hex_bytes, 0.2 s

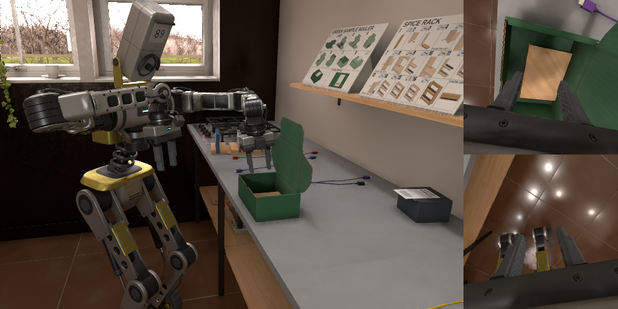R -189 319 985, 9 99 -5, -51 0 -86, 45. L 101 381 1147, 14 99 3, 96 -15 23, 52. Base. Camera 511, 0 28 96, 100 -1 0

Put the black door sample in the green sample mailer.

80080080080080080096FAAE7CA6E18068078038B9800800800
